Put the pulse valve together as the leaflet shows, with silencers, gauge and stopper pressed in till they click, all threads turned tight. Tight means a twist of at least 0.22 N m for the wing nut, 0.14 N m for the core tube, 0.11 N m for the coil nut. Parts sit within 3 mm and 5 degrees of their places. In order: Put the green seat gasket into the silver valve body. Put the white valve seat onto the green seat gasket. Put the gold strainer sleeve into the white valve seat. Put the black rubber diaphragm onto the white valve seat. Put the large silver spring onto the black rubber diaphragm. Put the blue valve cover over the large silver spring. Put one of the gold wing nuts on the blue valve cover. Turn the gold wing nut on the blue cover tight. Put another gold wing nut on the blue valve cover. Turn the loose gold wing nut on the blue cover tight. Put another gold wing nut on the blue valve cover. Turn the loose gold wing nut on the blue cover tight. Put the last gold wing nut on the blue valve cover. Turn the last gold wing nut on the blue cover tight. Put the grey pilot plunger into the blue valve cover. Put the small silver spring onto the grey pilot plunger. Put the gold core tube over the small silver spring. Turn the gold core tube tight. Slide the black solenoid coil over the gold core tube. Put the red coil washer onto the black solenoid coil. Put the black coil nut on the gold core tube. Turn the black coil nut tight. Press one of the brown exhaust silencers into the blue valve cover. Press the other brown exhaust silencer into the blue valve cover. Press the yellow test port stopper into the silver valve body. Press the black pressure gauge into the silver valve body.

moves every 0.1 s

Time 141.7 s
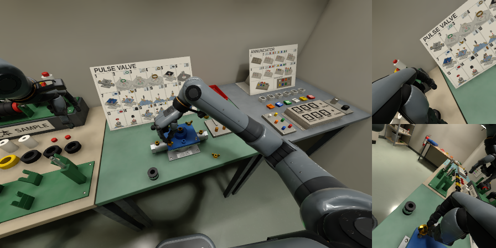C545 R482599336495600492406493467000t516539623i524552625m506545563r486543556e576587308 L403573337500600500540500408046t517496624i527411625m506456575r487460566e377525233 E492545

R503503504495500498500
R502503504495500499500
R501503502
R500503501
R500503500500500499500
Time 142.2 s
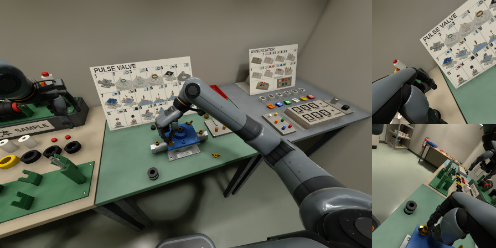C545 R482600337497599487406493468000t516539623i524552625m506545563r486543556e575587309 L403573337500600500540500408046t517496624i527411625m506456575r487460566e377525233 E492545

R500502499
R500502500
R501503500
R501504500
R501505500
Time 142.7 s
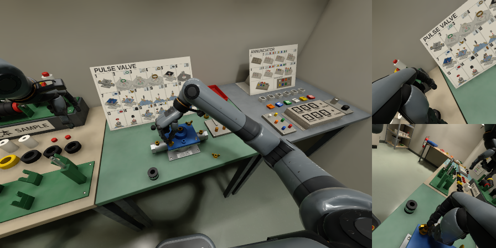C545 R482601337497599487406493468000t516540623i524552625m506545563r486543556e575587309 L403573337500600500540500408046t517496624i527411625m506456575r487460566e377525233 E492545

hold
R501500500
hold
hold
hold
